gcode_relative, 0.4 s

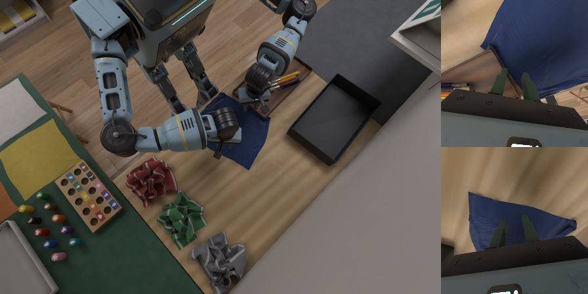R 496 -180 78, 0 0 -100, -74 -67 0, 32. L 456 8 77, -1 -1 -100, -59 -81 2, 32. Base. Camera 721 -421 1004, -23 23 -94, 70 71 0

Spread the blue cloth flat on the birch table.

T1 G91 G1 X45.2 Y16.6 Z-13.6 A-0.4 B-0.2 C-13.4 S31.7
T2 G91 G1 X34.2 Y4.5 Z-13.1 A-0.4 B-0.1 C-10.6 S31.6
